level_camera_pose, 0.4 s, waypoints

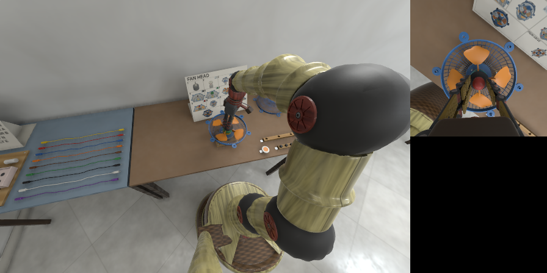R 136 630 466, 0 100 0, 56 0 83, 40. Base. Camera 791, 0 86 52, 100 0 0
R534658367500600500556500583040 B500500500

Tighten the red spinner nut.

R534658366500600500472500596040 B500501500
